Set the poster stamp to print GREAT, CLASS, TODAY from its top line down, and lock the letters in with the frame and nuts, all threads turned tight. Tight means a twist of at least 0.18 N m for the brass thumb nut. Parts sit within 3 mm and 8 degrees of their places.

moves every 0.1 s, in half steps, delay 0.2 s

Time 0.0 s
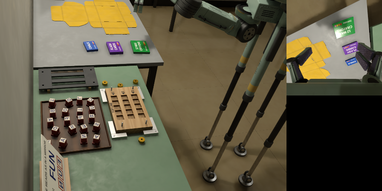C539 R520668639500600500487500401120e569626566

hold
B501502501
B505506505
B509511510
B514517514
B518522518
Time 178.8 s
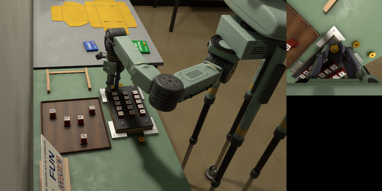C539 R494707510500600500525500597032e539645431

R502500500500382500500
R500500500500384500500
R500500500500382500500
R500500500500384500500e504484499
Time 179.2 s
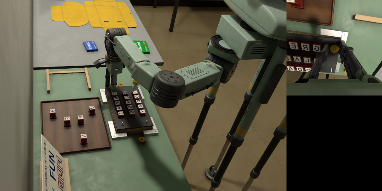C539 R495707510500600500433500574031e540641432

R500498502502386500500
R500500502500402500500
R502500500500424500500
R500500500500458500500
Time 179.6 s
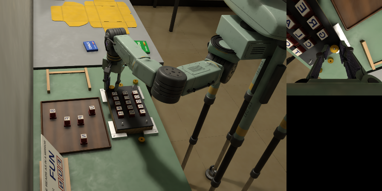C539 R495707510500600500401500510032e540636433

R500500498500484500500
R500500500
hold
hold
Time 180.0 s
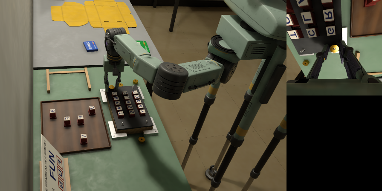C539 R495707510500600500401500483032e541635433

hold
R500500500500528500488
R500500500500556500500
R500500500500578500500e497522495
R500500500500596500500
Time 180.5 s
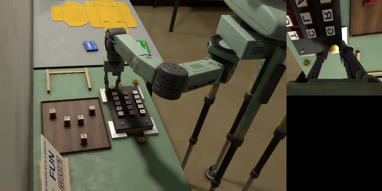C539 R495707510500600500400500497028e540636433

R500500500500604500500
R500500498500608500494
R500500498500604500500
R500500498500606500500
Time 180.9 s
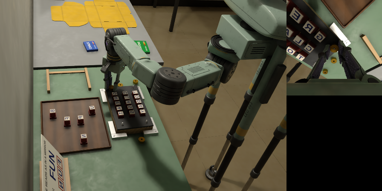C539 R495707510500600500429500570023e540641432

R499500498500604500500e499520498
R498500500500604500500
R498500500500604500500
R498500500500606500500
